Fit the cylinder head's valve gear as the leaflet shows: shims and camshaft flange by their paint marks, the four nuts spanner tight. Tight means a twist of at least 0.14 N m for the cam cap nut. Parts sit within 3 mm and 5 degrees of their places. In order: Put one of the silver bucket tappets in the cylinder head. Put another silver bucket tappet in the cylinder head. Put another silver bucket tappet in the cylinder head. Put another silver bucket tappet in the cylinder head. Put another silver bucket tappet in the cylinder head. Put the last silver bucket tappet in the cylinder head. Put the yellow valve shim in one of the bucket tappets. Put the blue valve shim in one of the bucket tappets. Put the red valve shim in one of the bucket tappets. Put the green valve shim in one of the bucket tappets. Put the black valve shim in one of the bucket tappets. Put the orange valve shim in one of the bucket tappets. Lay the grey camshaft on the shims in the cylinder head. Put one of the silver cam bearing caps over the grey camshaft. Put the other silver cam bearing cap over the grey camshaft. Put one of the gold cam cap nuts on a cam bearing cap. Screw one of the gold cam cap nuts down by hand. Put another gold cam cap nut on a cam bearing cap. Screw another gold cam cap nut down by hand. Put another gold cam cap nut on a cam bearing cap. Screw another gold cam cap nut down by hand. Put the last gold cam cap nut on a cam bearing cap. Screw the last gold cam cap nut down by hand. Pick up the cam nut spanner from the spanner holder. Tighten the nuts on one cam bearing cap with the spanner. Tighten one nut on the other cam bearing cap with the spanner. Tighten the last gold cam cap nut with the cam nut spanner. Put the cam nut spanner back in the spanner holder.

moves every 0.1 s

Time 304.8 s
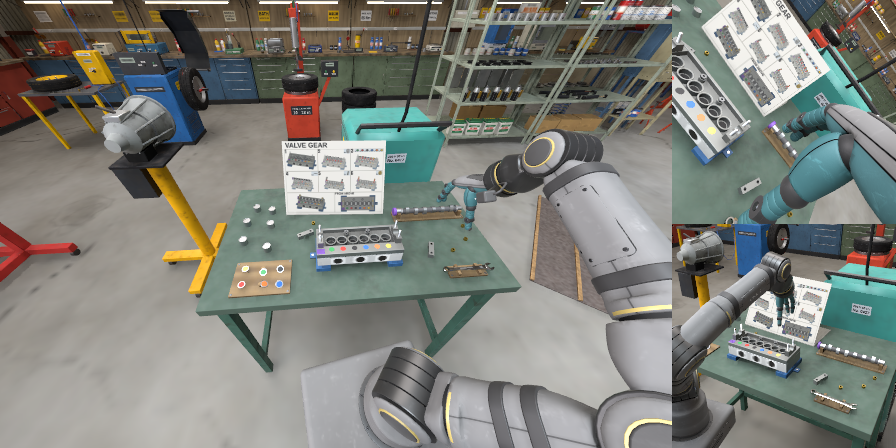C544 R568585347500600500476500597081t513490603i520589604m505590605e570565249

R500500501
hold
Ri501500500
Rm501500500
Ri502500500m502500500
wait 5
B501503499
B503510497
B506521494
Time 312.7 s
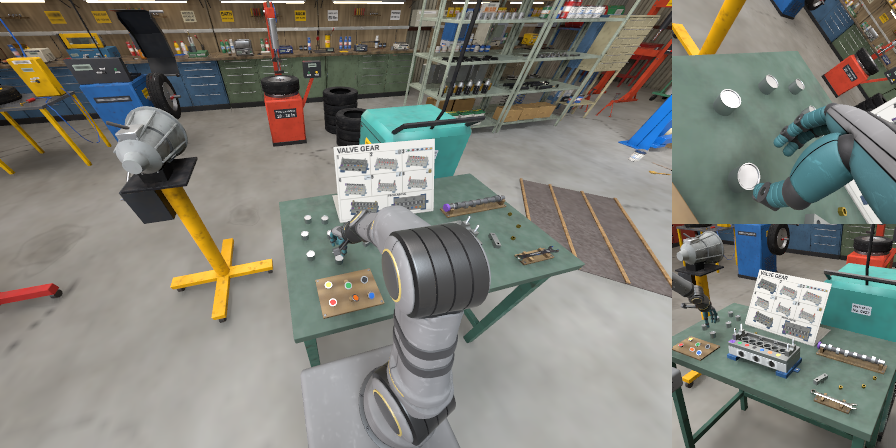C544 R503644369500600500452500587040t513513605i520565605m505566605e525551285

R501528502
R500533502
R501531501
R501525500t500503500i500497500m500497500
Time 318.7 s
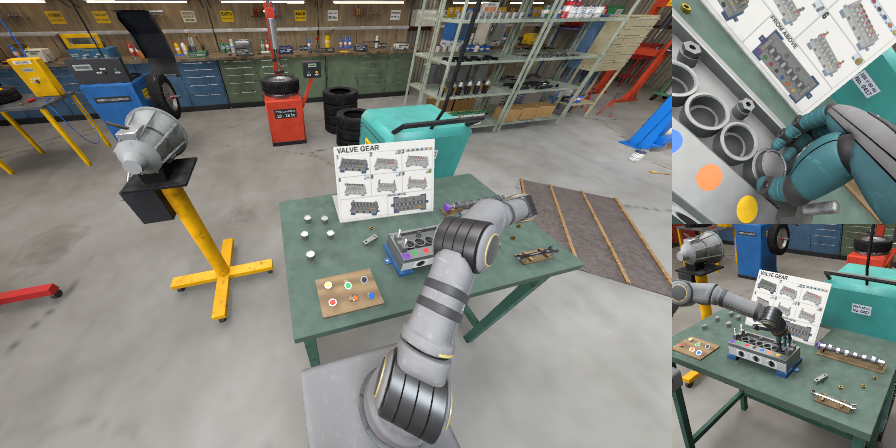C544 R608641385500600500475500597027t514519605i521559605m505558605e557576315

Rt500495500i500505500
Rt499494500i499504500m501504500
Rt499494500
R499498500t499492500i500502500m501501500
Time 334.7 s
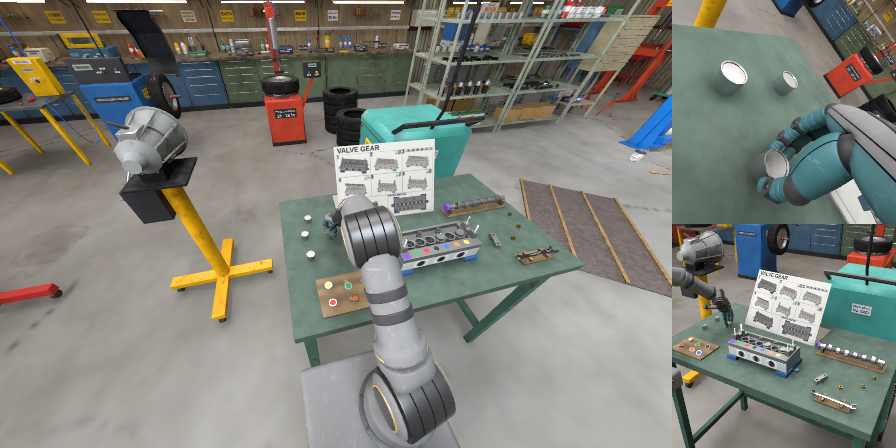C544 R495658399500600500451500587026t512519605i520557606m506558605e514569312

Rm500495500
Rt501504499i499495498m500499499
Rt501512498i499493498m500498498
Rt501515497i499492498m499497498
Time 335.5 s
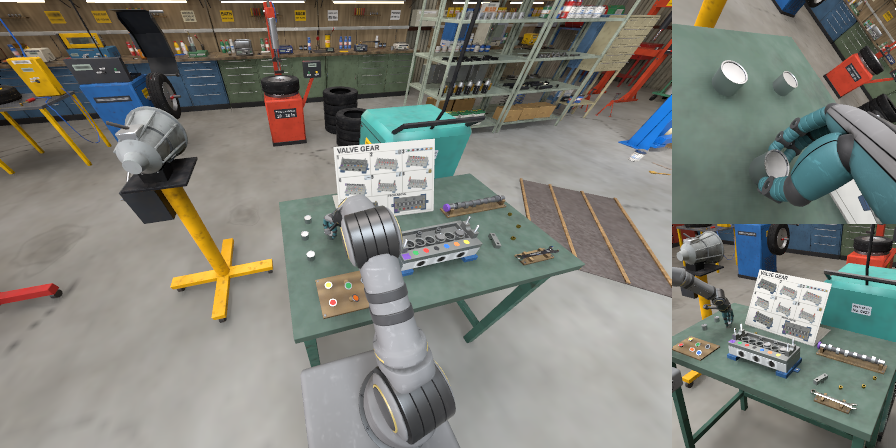C544 R495658399500600500451500587022t512520604i521555606m505555605e514569312

R509481499500501500500e499492491
R524471497501503500500m500495498e504486486
R539466494500505500500t502515496
R553463492500507500500
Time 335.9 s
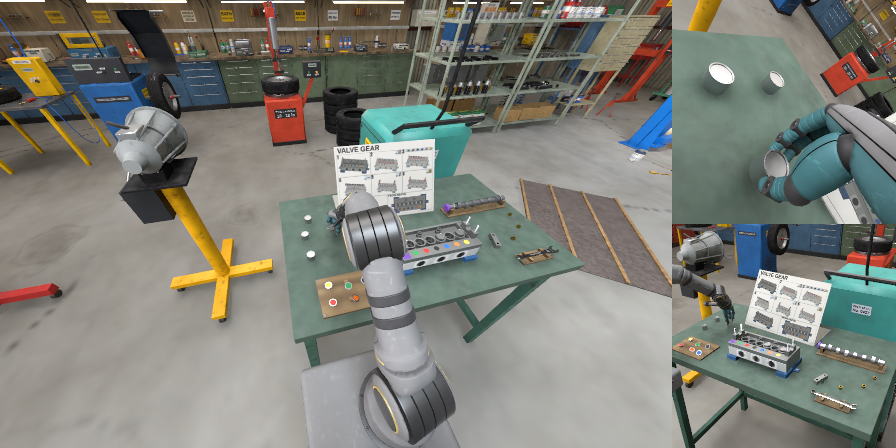C544 R499652398500600500452500588022t512520604i520554606m505555605e515565308

R560462491500508500500
R563462490500509500500t502516496i498490497m500494498
R564463490500509500500t502517495i498489496
R567467490499509500500
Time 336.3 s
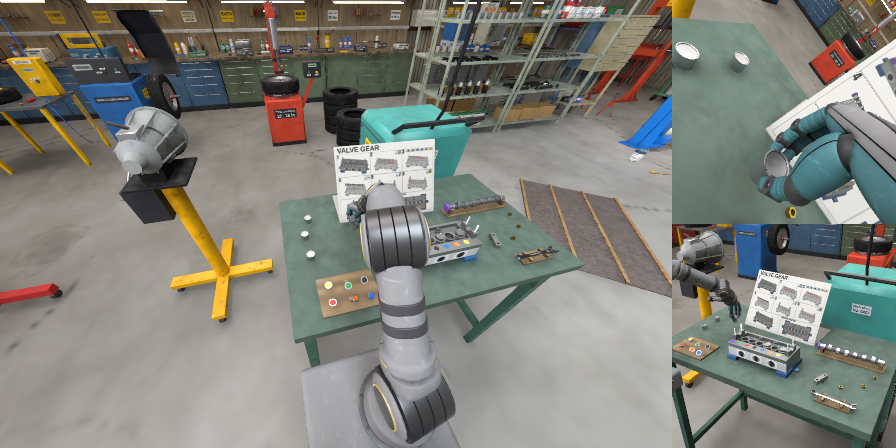C544 R516641396500600500460500591022t512520604i520555606m505555605e521560302

R569470490499509500500
R571476490499509500500
R572480489500508500500
R573485489500508500500
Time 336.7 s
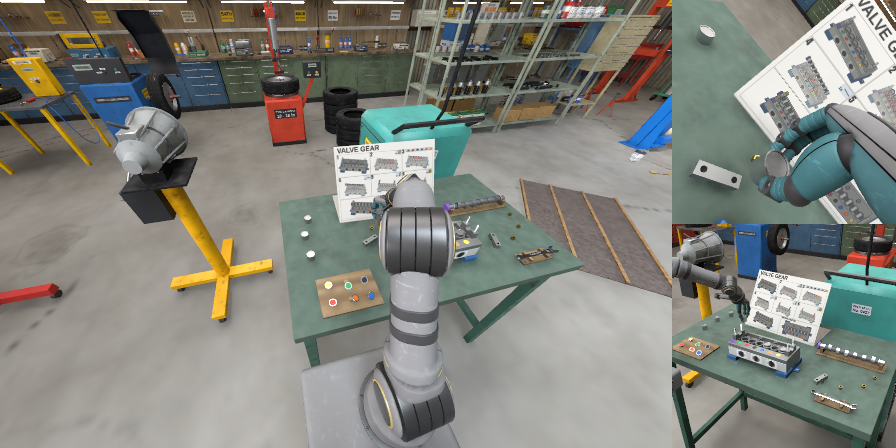C544 R540631392500600500469500595022t512520604i520554606m505555605e527557299

R573489489500508500500
R574493489500508500500
R574496489500508500500e517507511
R574499488500507500500
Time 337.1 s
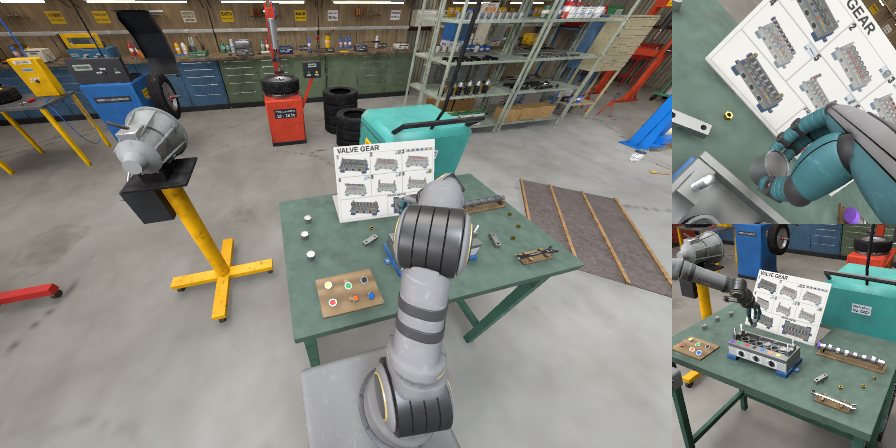C544 R562629389500600500477500597022t512520604i520554606m505555605e533558300

R574500488500507500500
R573501489500506499500
R571502489500507499500
R563505491500508499500
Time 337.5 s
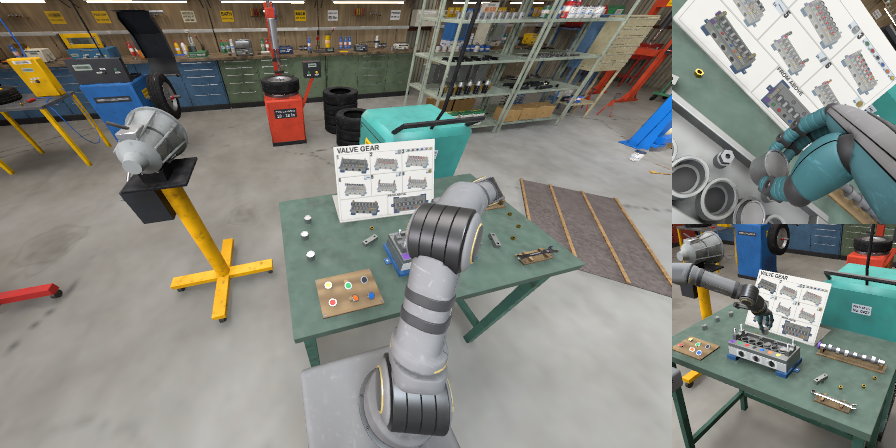C544 R584629385500600500484500599022t512520604i520554606m505555605e540561305

R552508492500508500500
R537511494500507500500
R523512496
R511509498
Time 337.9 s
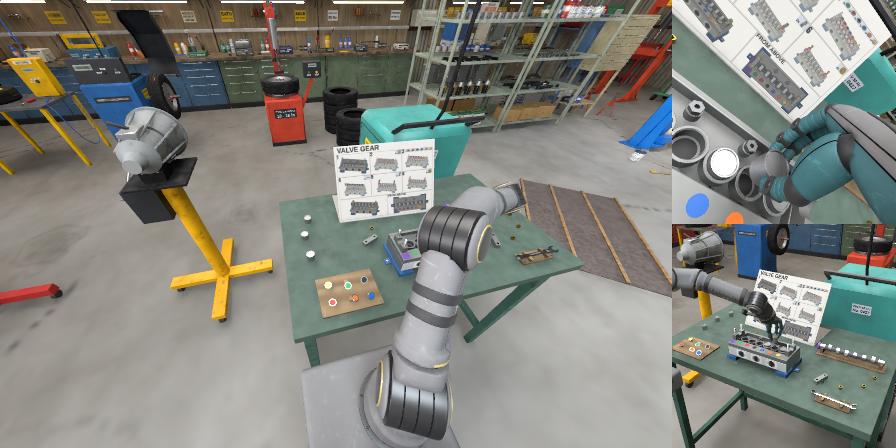C544 R598632383500600500492500600022t512520604i520554606m505555605e545565308

hold
R501502500
hold
hold
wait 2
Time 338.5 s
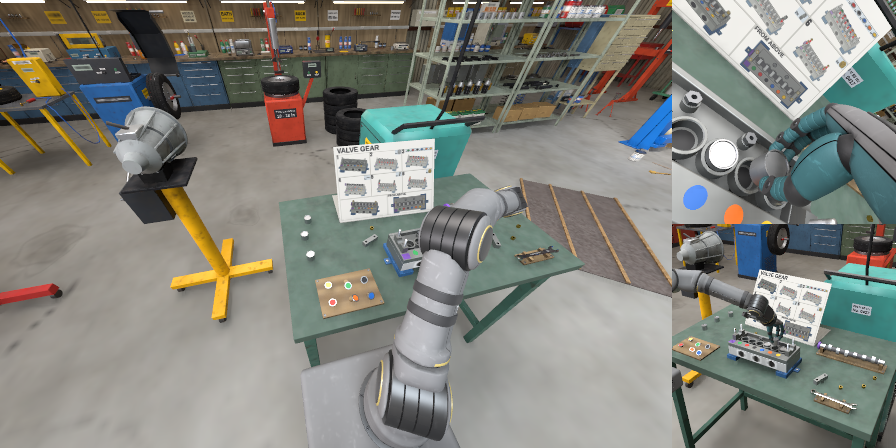C544 R599633383500600500492500600022t512520604i520554606m505555605e546566309

hold
R499500500
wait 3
R499505501501500501500
R499511500
R499516500
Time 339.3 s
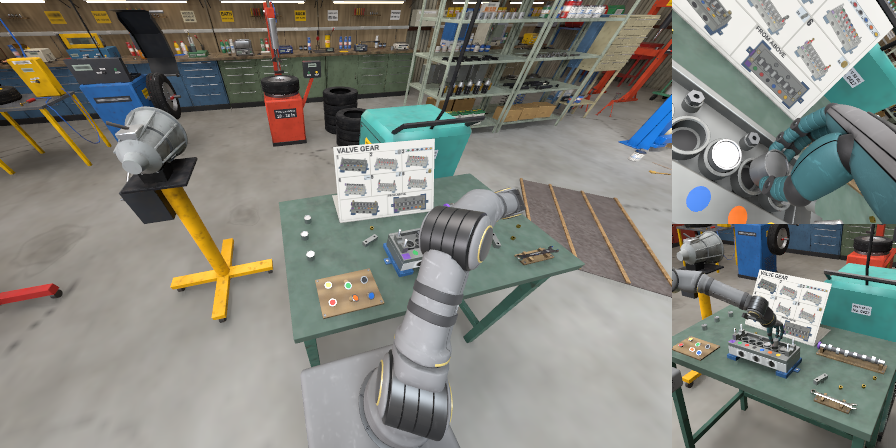C544 R599635383499600501492499600022t512520604i520554606m505555605e546566309

R500517500
R500515500
R500513500t502513497i499492498m500495498
R500510500t501504499i500497499m500498499
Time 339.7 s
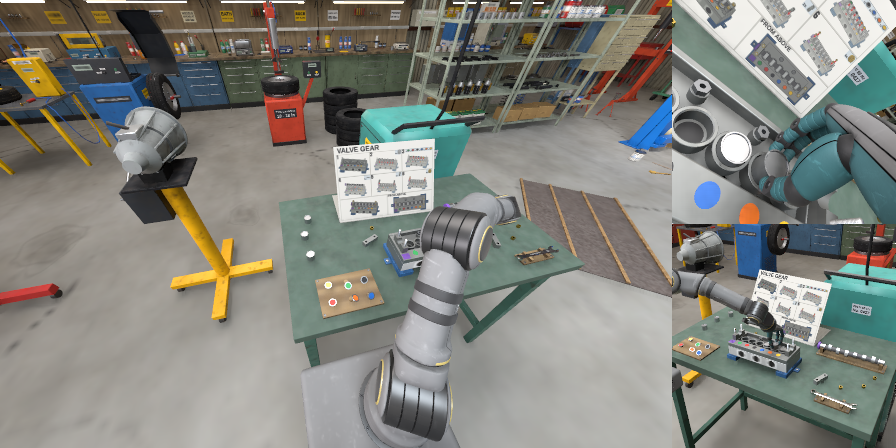C544 R599640383499600501492499600022t512520604i520555606m505555605e547567310

Rt500499500i500501500m500501500
Rt500499500m500501500
Rt500499500i499502500m500502500
Rt500498500i500502500m500502500
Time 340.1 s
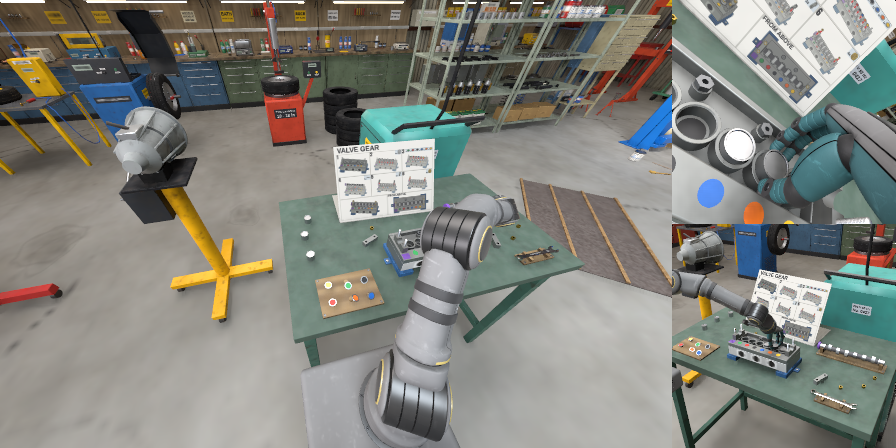C544 R599641383499600501492499600027t511518604i520557606m505557605e547567310

Rt501495500i500507500m500506500
R500500501t501494500i500508499m500507500
Rt501497500
Rm500503500
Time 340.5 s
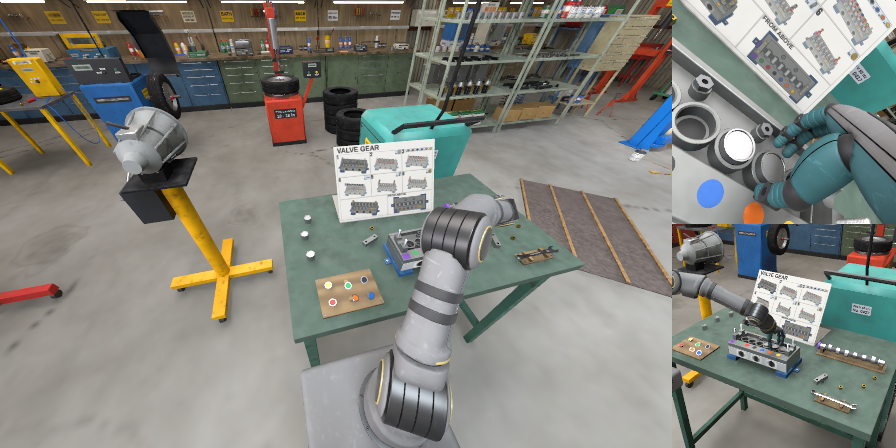C544 R599641383499600501492499600039t512513604i520565605m505564605e547567310

R499498500m500502500
R495490500
R489481501
R474471503500499500500e481486489
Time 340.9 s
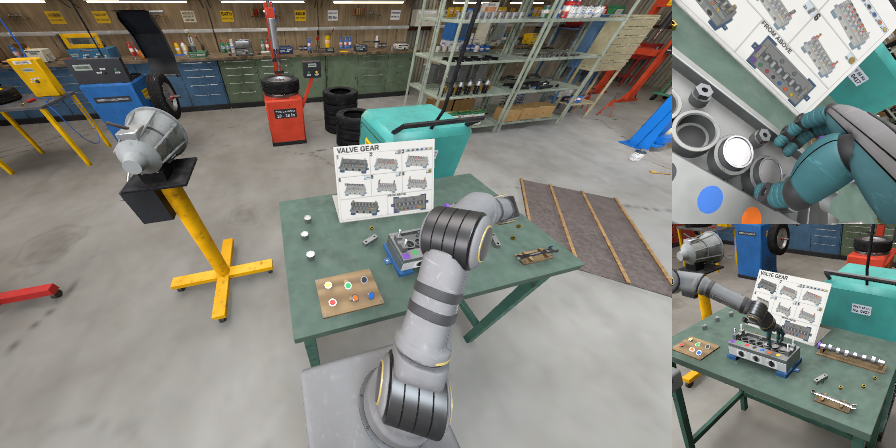C544 R597638383499600501492499600040t512513604i520565605m505565605e546566309

R459466505500498500500e474481484
R444465507500497500500
R436467507500497500500
R430473507500496500500
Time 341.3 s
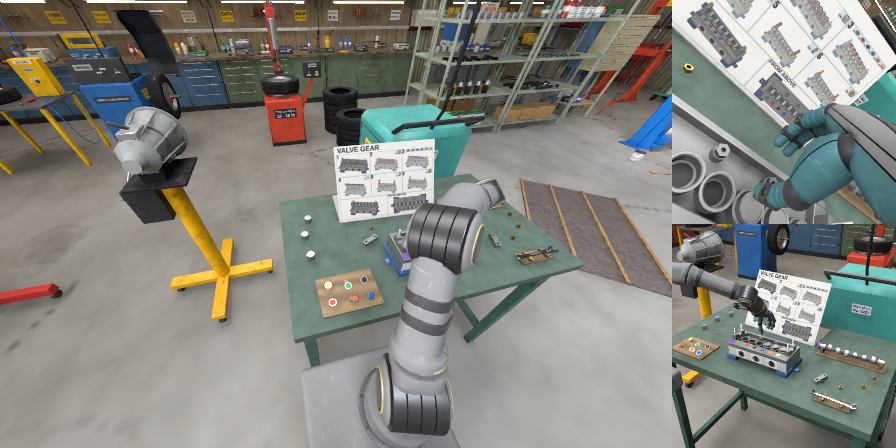C544 R581628385499600501490499599040t512513604i520565605m505565605e538560304

R428479508
R425485508499497500500
R424490509499497500500
R424494509499497500500
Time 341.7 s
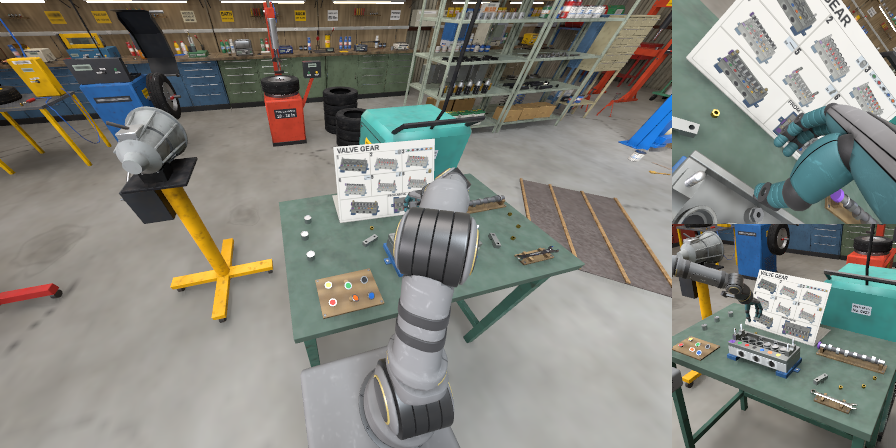C544 R559623387500600501487499599040t512513604i520565605m505565605e531555296

R424496508500497500500
R424498508500497500500
R424499508500497500500
R424501509500497500500
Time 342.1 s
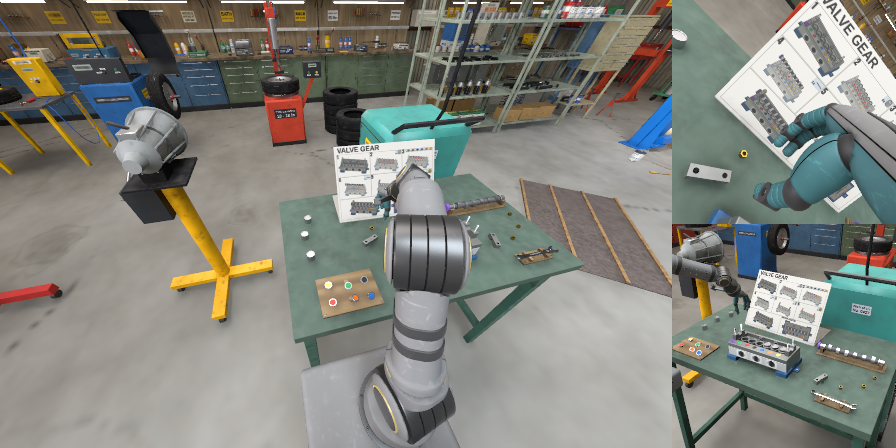C544 R536622390500600501484499599040t512513604i520565605m505565605e526554291

R424503509500497500500
R424507509500497500500e474505503
R424510508500497501500
R425514508500497501500
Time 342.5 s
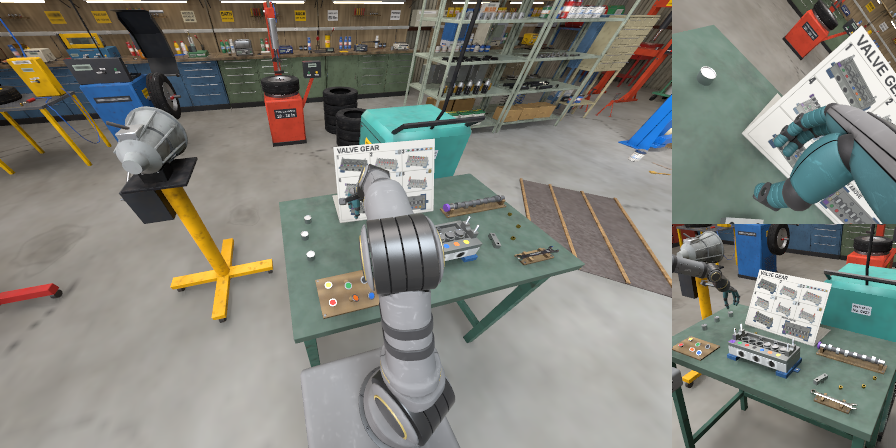C544 R512624392500600500481500598040t512513604i520565605m505565605e519555292

R427519508500497500500
R429524508500497500500
R430529508500497500500
R433532507
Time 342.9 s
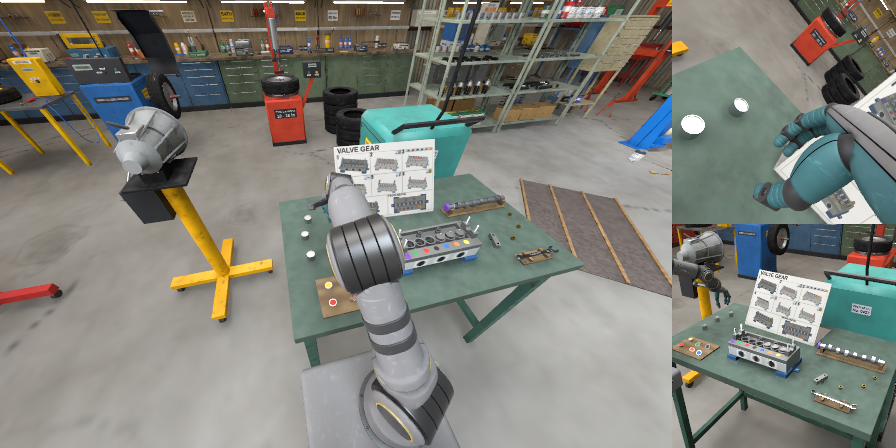C544 R491632395500600500478500598040t512513604i520565605m505565605e510559296

R438533507500498500500
R447531506500498500500
R455527505
R468520503501498501500
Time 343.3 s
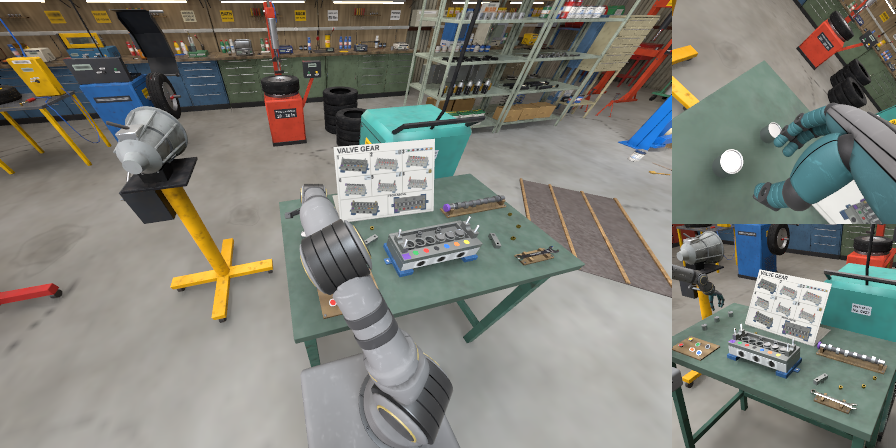C544 R474641397500600500476501597040t512513604i520565605m505565605e500566300

R478513502
R488507501
hold
R498501500500500500500
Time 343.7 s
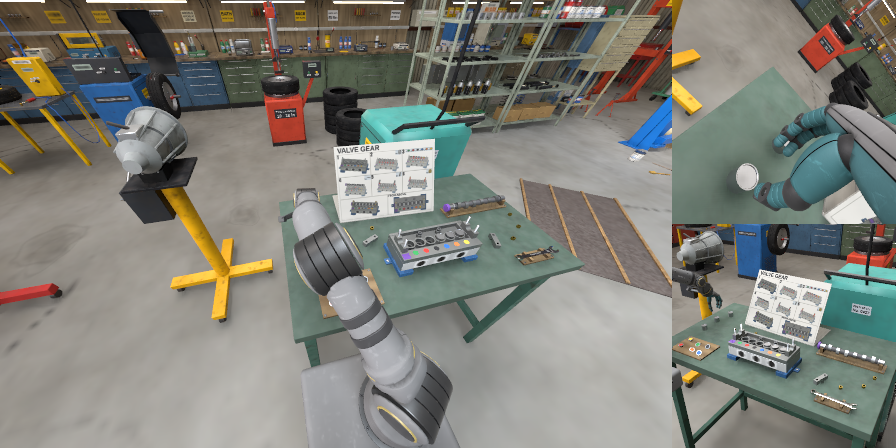C544 R470644397500600500475500597040t512513604i520565605m505565605e498569301

hold
R501500501
hold
hold
R502509501
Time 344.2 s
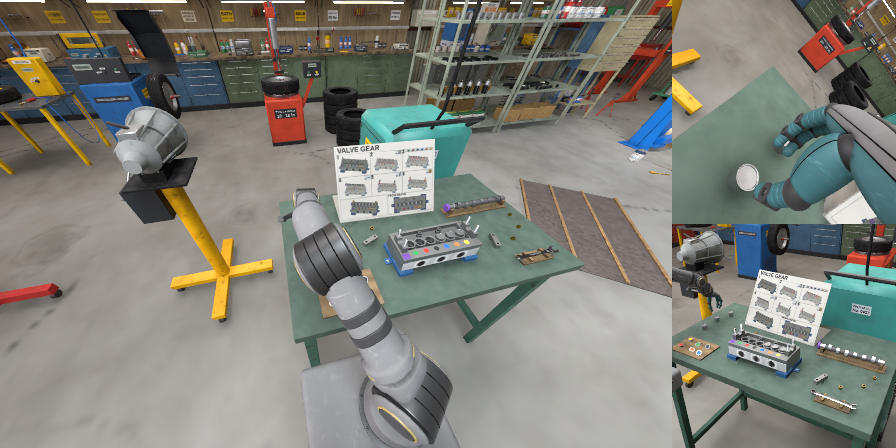C544 R470644397500600500475500597040t512513604i520565605m505565605e497569301

R502518501
R503529502
R503534502
R502532501
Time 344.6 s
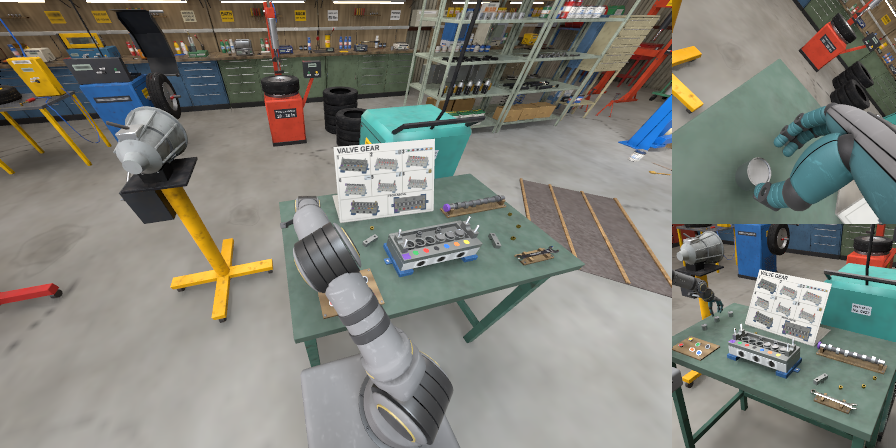C544 R470652398500600500475500597040t512513604i520565605m505565605e497571304

R502526500t500503500i500498500m500497500
R501516500t500505500i500495500m500495500
R501509500t500505500m500495500
Rt500504500i500496500m500495500
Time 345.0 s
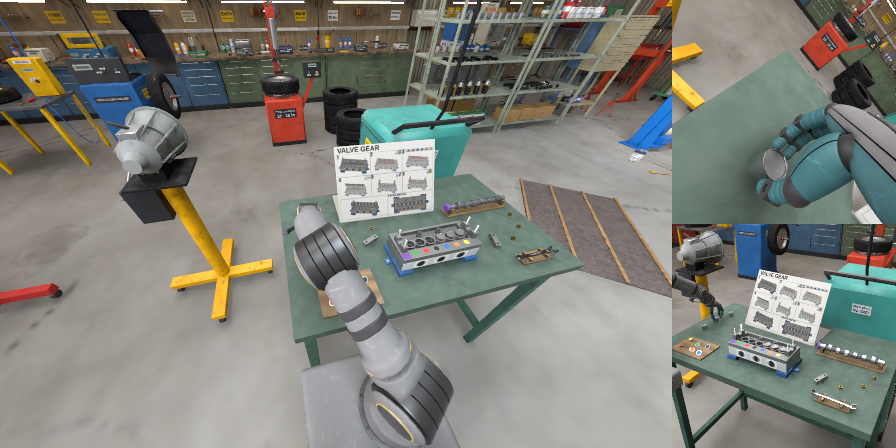C544 R470657398500600500475500597032t512517604i520561605m505561605e496574306

Rt500504500i500496500m500495500
Rt500504500i500496500m500495500
Rt500504500i500496500m500495500
Rt500501500i500501500m500499500
Rt501507498i499498499m500497498
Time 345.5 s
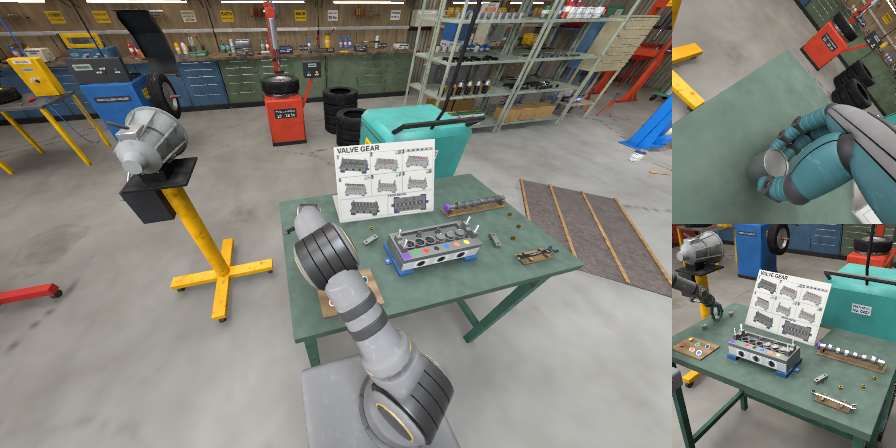C544 R470658398500600500475500597025t513520605i520558605m505556606e496574306

Rt501513497i499495499m500495498
Rt501516496i499493499m500492497
hold
Rt501515496i499492498m499491497
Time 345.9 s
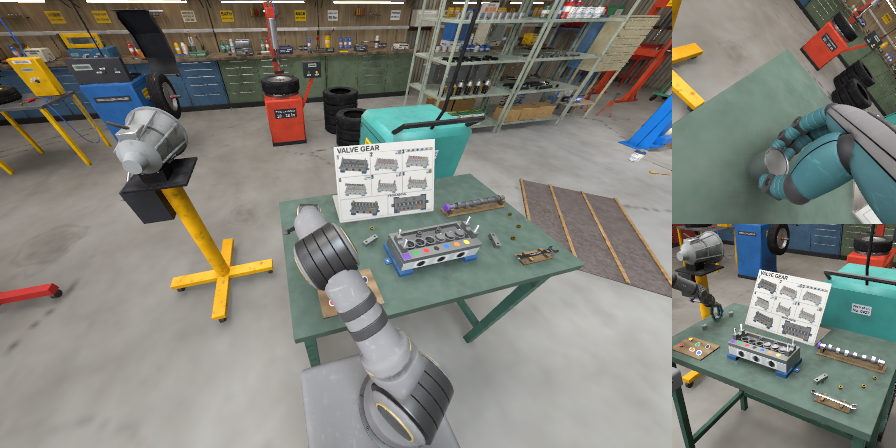C544 R470658398500600500475500597022t513522604i520557605m506556605e496574306

hold
hold
hold
R502500500
hold
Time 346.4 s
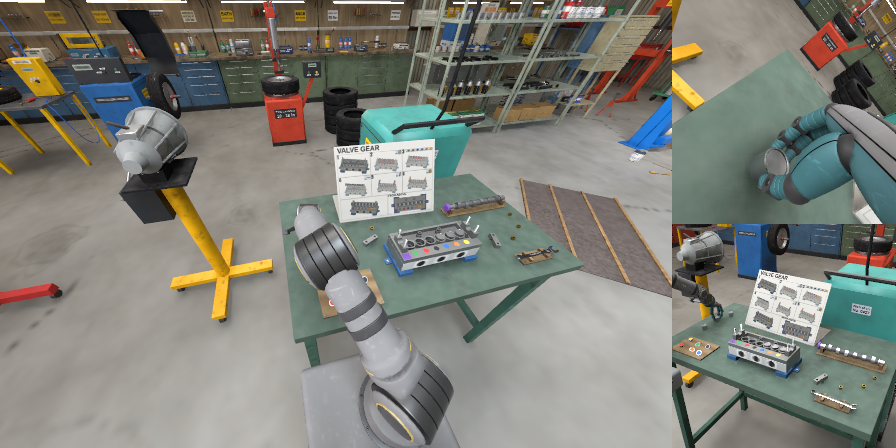C544 R470658398500600500475500597022t513522604i520557605m505555605e497574306

hold
hold
hold
R501489500
R503476500
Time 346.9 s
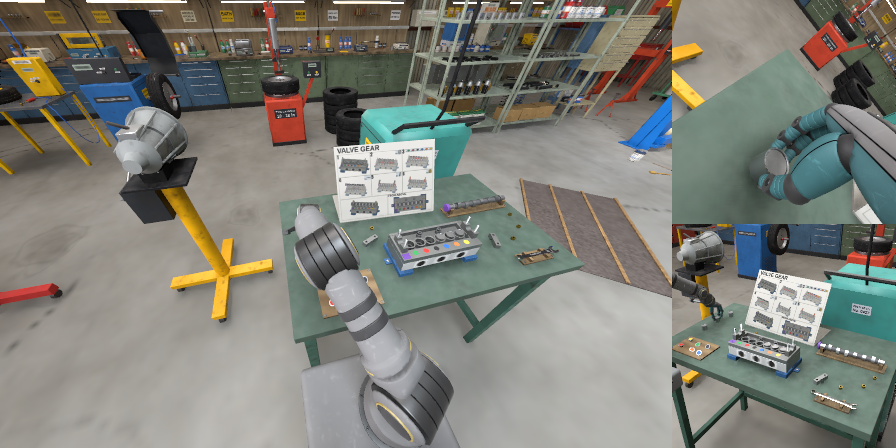C544 R471658398500600500475500597022t513522604i520557605m505555605e497574306

R507457499e504485485
R512444497
R517433496
R521430495
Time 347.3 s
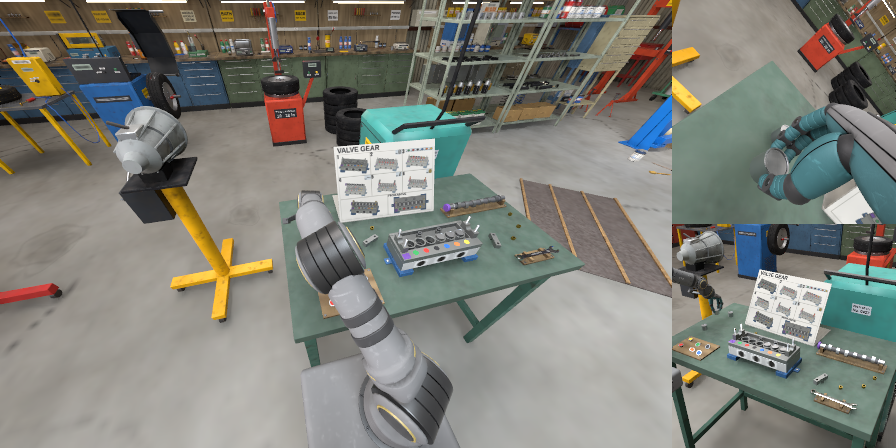C544 R473643397500600501475499597022t513522604i520557605m505555605e499568301

R530432493t500516495
R540438490
R552449487
R561460484
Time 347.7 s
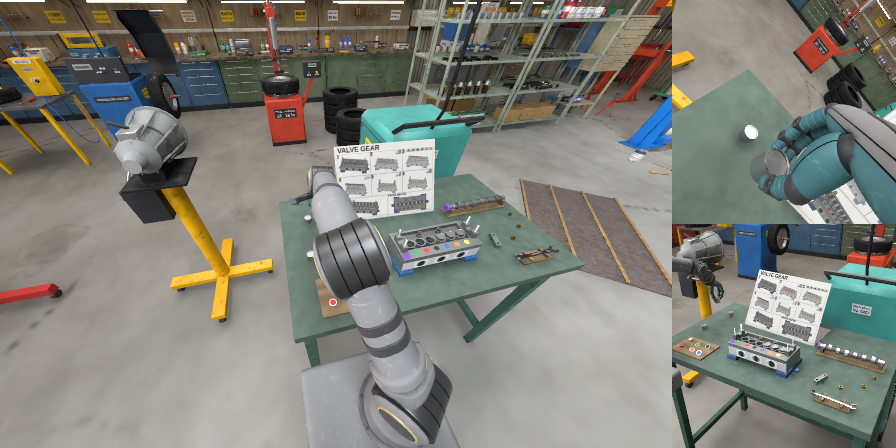C544 R484623394500600501475499597022t512522604i520557605m505556605e507560294

R568474482
R572483481
R574492481
R574496481
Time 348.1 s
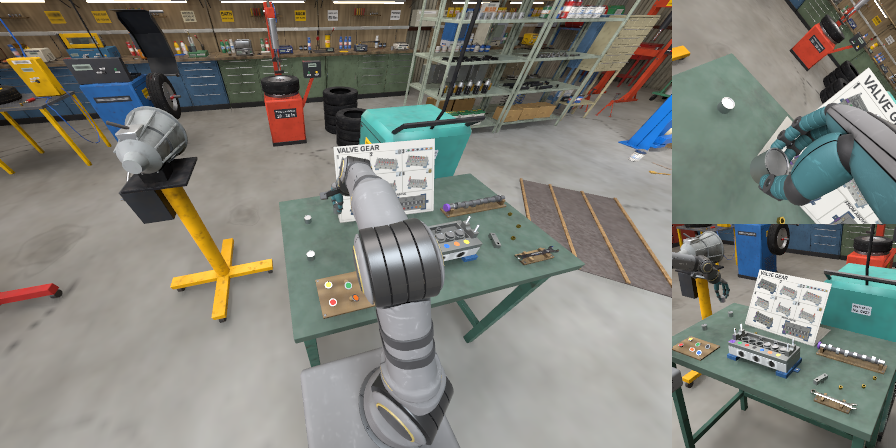C544 R504616389500600501475499597022t512522604i520557605m505556605e518553288

R574499480
R575499480
R575500480
R575501481
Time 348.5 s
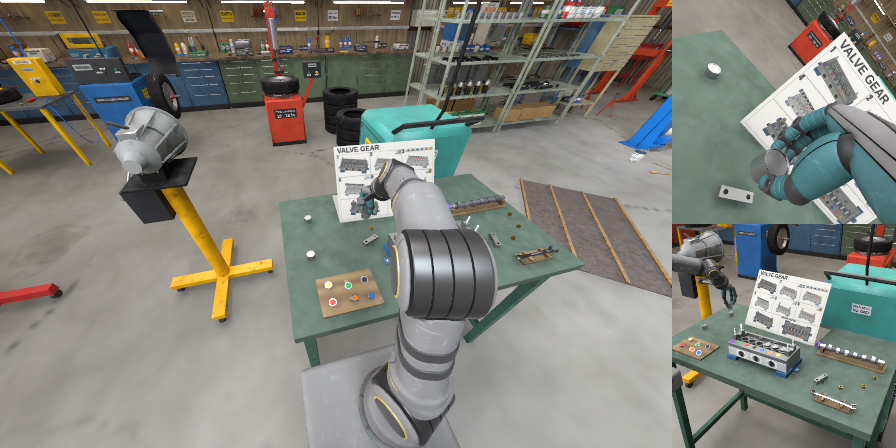C544 R524616383500600501475499597022t512522604i520557605m505556605e527551283

R575503481
R573507481
R570514482
R564523484
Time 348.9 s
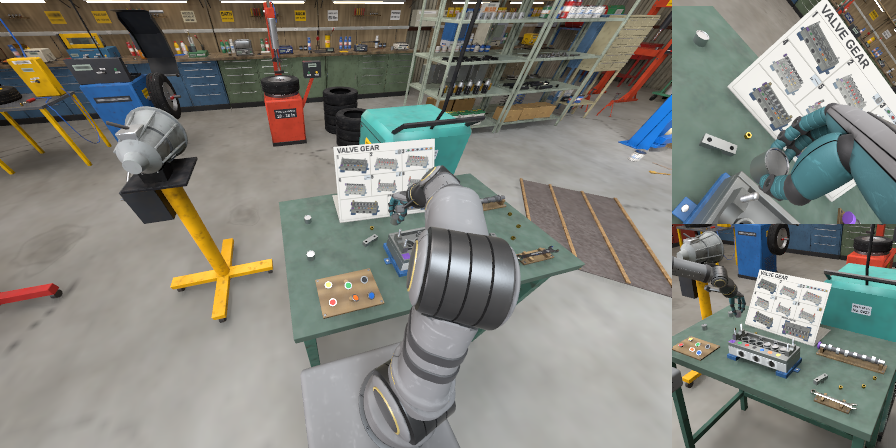C544 R547617377500600500475499597022t512522604i520557605m505556605e531550282

R549533488e499506524
R533538492
R518535495
R509528498
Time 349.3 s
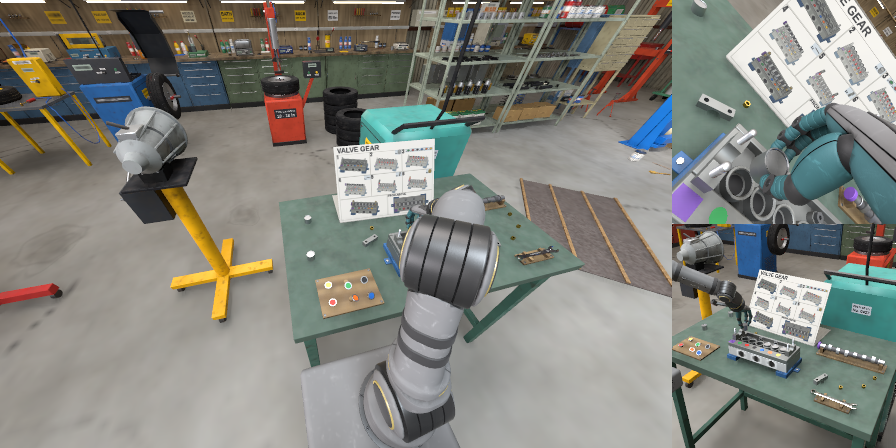C544 R561627374500600500475500597022t512522604i520557605m505556605e531552289

R504518499
R502509500
hold
hold
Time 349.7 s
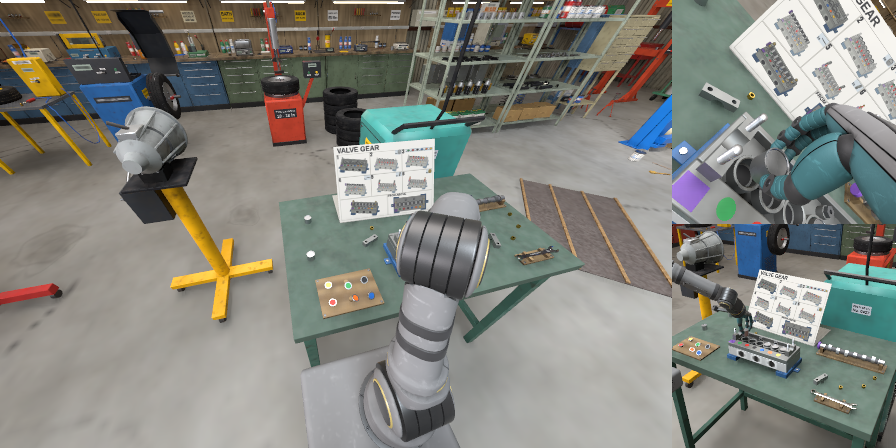C544 R563633373500600500475500597022t512522604i520557605m505556605e531553291

hold
hold
hold
R499500501
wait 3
R499506500500500501500
R498512500500500502500
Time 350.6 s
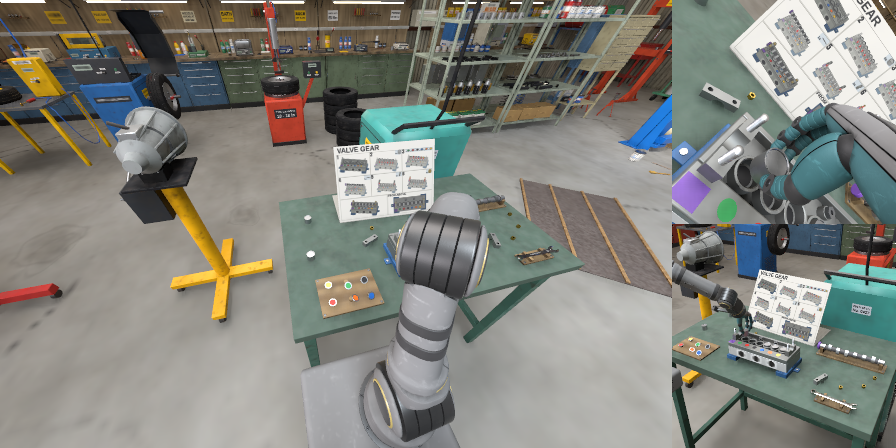C544 R563634373500600500475500597022t512522604i520557605m505556605e531553291

R498517499
R499518500
R500516500
R500514500t501511498i499494499m500494498
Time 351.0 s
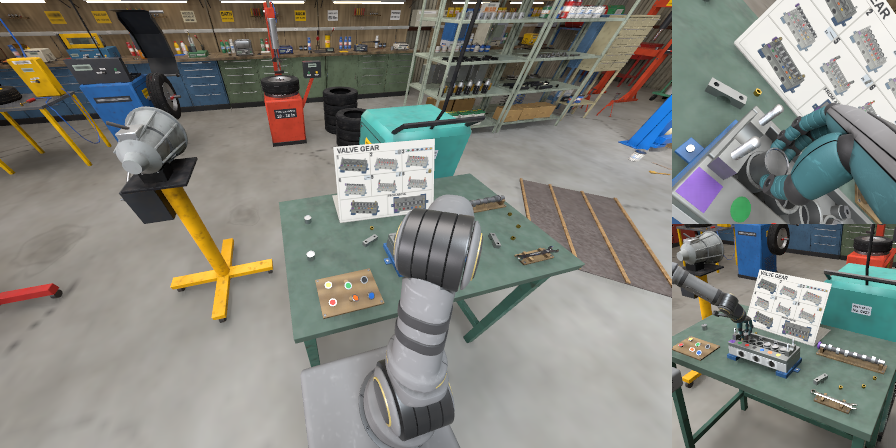C544 R562639373498600500475499597022t512522604i520557605m505556605e531554294

R500510500t500504499i500498499m500498499
R500506500t500499500i500501500m500501500
Rt500499500i500502500m500501500
Rt500499500i500502500m500502500
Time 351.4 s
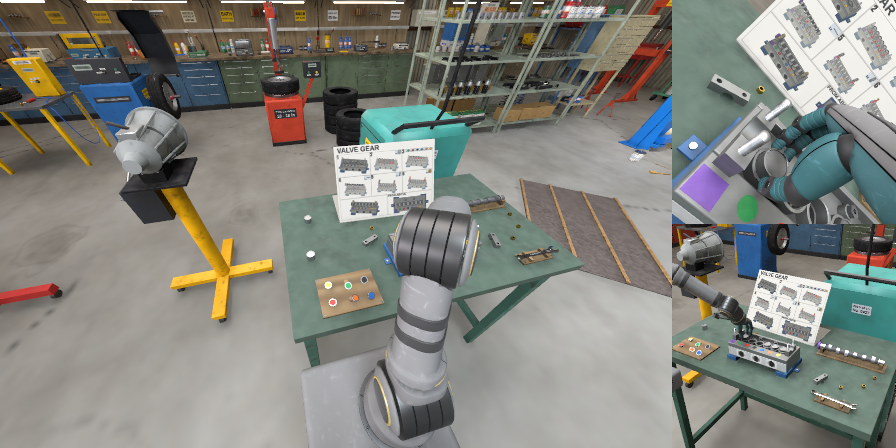C544 R562641373498600500475499597026t512520604i520559605m505557606e531555295

Rt500498500i500502500m500502500
Rt500495500i500505500m500507500
Rt501495500m500508500
Rm500505500
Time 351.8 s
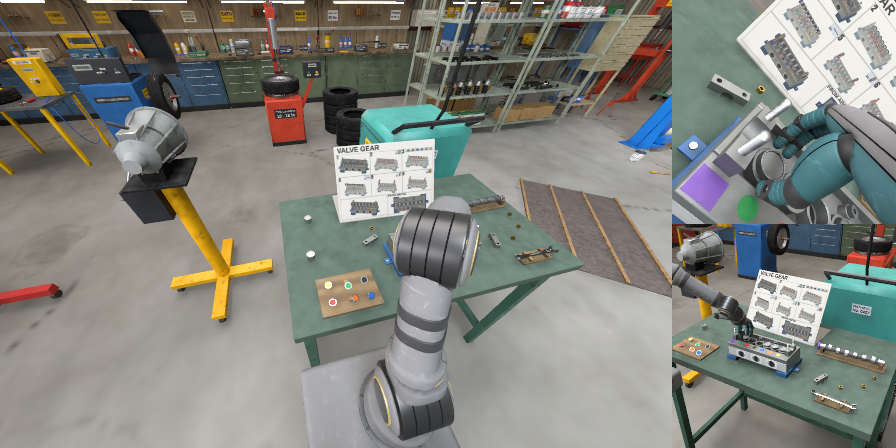C544 R562641373498600500475499597036t512515604i520563605m505564606e531555295

hold
R500498501t500498500i500502500m501501500
R499489500
R496477500500501500500
R488461499500502500500
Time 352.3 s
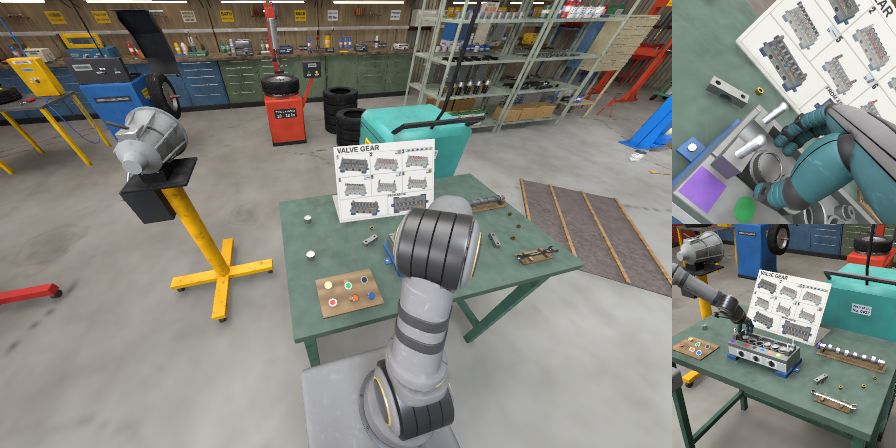C544 R562640373498600500475499597039t512514604i520565605m506566606e531554294

R477450498500504500500
R460454493500505500500
R445465488499506500500
R434479485500505500500
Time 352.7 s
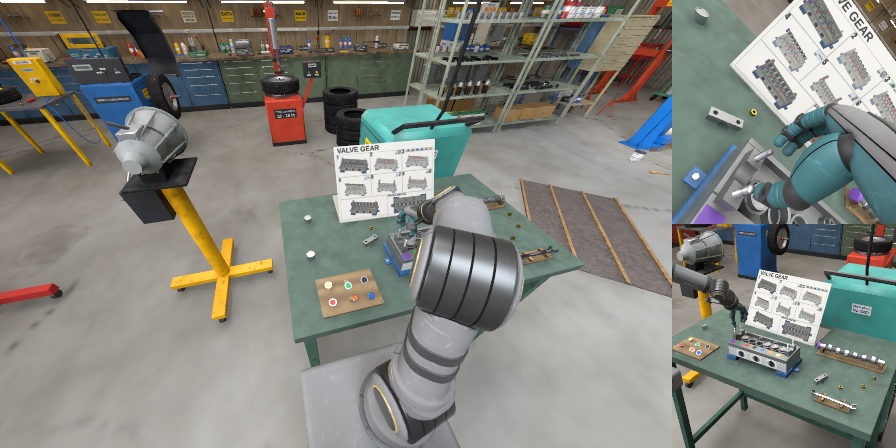C544 R555626372498600500479499598040t512513604i520565605m506566606e532550279

R428489485500505500500
R424494488501505500500
R423497491500505500500
R422498497500505500500
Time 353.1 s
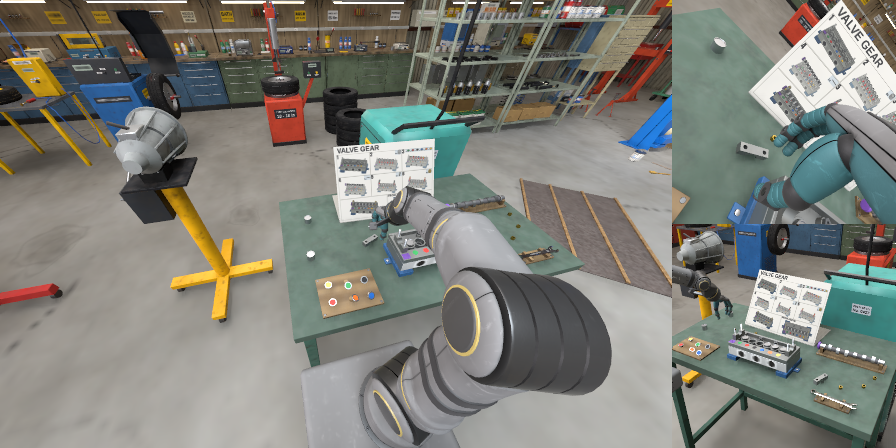C544 R530623367499600500485500599040t512513604i520565605m506566606e536549268

R422500501500505500500
R422501507500505500500
R422503510500505500500
R424509513500506500500
